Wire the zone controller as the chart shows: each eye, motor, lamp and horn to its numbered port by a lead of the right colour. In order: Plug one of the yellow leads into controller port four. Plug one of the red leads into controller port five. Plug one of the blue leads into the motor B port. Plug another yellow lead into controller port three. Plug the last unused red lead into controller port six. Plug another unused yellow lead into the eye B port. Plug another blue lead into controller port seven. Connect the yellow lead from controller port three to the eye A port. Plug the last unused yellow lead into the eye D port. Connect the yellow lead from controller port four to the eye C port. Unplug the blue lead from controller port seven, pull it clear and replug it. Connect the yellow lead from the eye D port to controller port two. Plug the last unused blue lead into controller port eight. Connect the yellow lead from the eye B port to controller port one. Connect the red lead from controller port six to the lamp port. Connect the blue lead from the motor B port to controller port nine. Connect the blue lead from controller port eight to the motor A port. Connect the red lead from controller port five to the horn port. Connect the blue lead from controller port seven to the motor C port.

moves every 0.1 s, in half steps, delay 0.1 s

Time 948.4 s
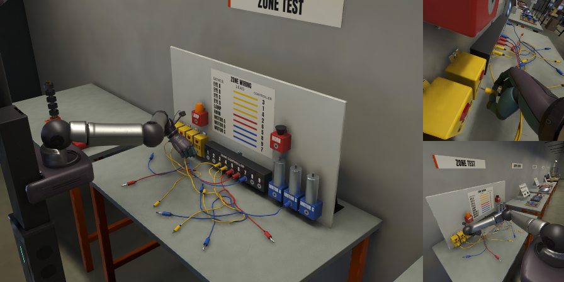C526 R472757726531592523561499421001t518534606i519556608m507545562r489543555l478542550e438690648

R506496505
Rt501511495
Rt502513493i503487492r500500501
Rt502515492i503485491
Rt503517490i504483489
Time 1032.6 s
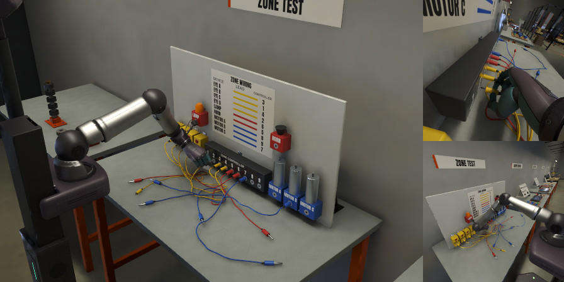C526 R492757702542590510557482420000t518537606i519559607m506546562r490543555l478543550e443658652

R507498507
R506498505
Rt503512493i502489494m500499500l501499501
Rt503514492i502487493r500500501
R500498497t504517489i503484490
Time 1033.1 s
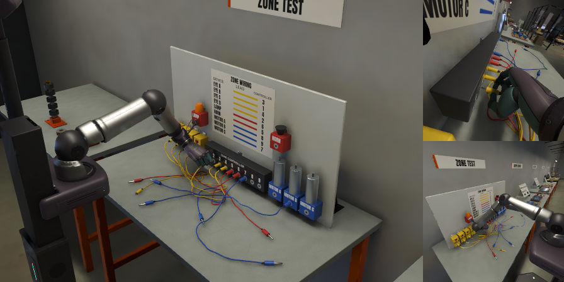C526 R492757703542590509557482420000t518537606i519559607m506545562r490543556l478542551e442659653

hold
R500498497i503484491
hold
hold
hold
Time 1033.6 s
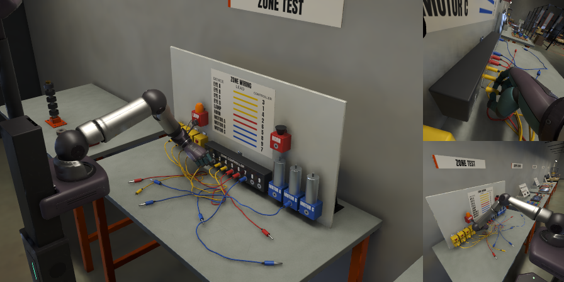C526 R492757702542590510557482420000t519537606i519559607m506545562r490543556l478542551e443658653

R500498497t503519488i503482489
R497498495t503521486i503480487
R494498492i504481487
R491496489t502518489i503484490r499500499l500501499
R491496492498498506500t501513492i502488493m500501499r499501498
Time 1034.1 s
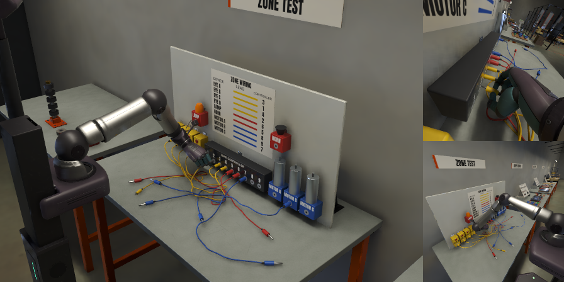C526 R491757702542590510557482420000t519537606i518558607m506545562r490543556l478542551e443658652

R494494495496496510500t501509495i502491496
R497496497496498510500
Rt501510495r500500501
hold
R500498497
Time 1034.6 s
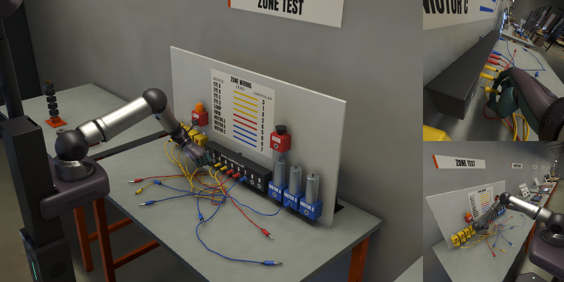C526 R491757701538592508559483421000t519537606i520559608m506546562r490544556l478543550e443657651

hold
Ri500491495m500499501l500499501
hold
R503498500
R504498501
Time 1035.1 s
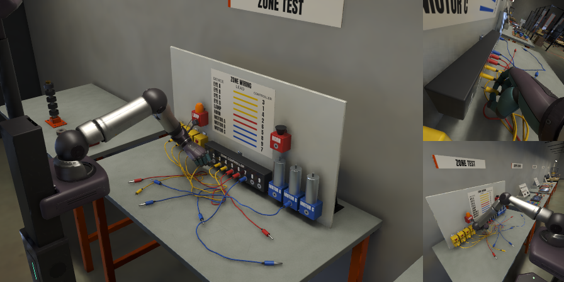C526 R491757701538592508559483421000t519537606i518558608m506545562r490544556l478542551e443657651

R503498503
R503498503
R504498504
R507498504
R507498504
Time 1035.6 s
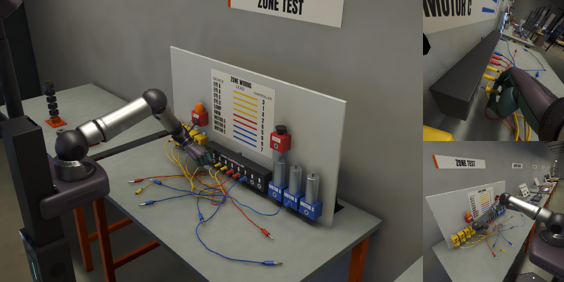C526 R492757702538592508559483421000t519537606i518558608m506545562r490544556l478542551e443658652

R506498502
Rt502511494i502490495
Rt502513492i502488493l501500500
R504500501t503515491i503486492
Rt503518489i503484490
R500498497t503520487i504482488
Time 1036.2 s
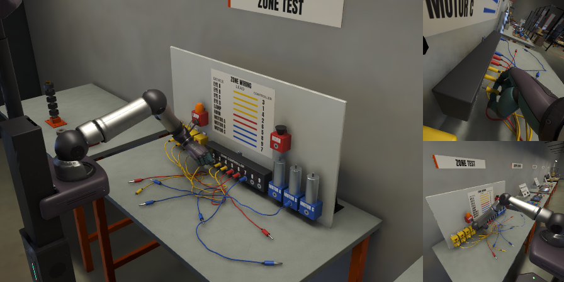C526 R492757703538592508559483421000t518537606i518559608m506545562r490544556l478542551e443658652

Rt504520487
Ri504481487
hold
hold
hold
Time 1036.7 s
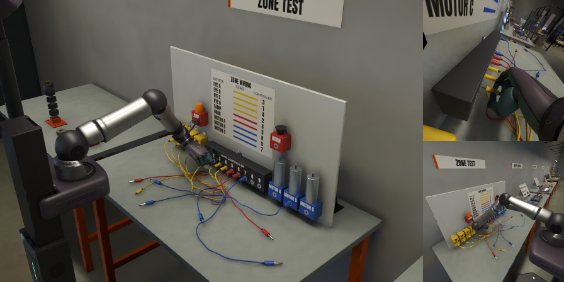C526 R492757703538592508559483421000t518537606i518558607m506545562r490544556l478542551e443658652

R498498496t503521486
R495498493
R492498491t503519487i504482488
R491498489t502515491i503486491m500501499r500500499l500501499
R492498491t501511494i502490494r500500498
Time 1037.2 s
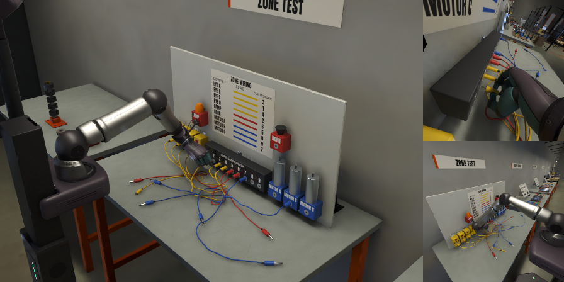C526 R491757702538592508559483421000t519537606i518558607m506545562r490544556l478542551e443657651

R495500493501498499500t501509495i502491495r500500499
hold
Rm500499501l501499501
hold
hold
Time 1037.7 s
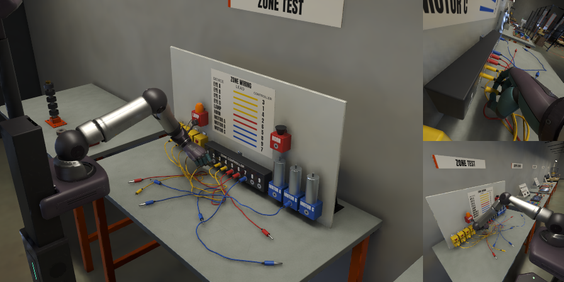C526 R491757701538592509560483422000t519537606i519559608m506545562r490543555l478542550e443657651

hold
R499496501
R500496506
hold
R503498505
R504498504
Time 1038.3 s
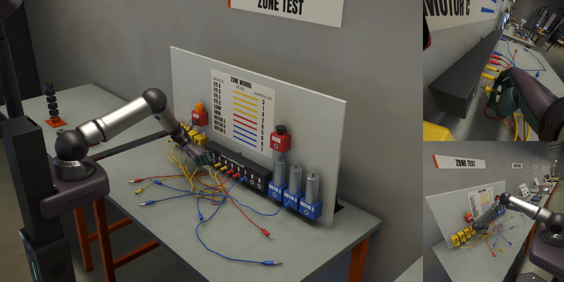C526 R491757702538592509560483421000t519537606i519559608m506545562r490543555l478542550e443657652

R507498504
R507500504
R509500502
hold
hold
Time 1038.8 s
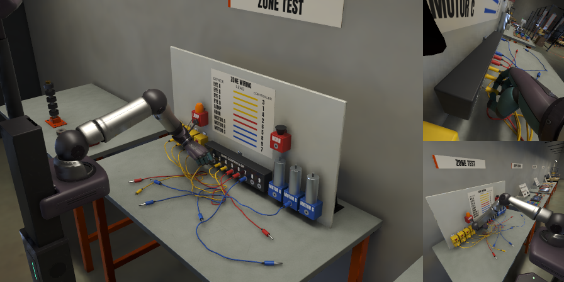C526 R492757703538592509560483421000t518537606i519559608m506545562r490543555l478542550e443658652

Rt502512493i501489493
Rt503514492i502487492
Rt503516490i503485491
Rt503518489i504483490
R503498500t503521486i504481487
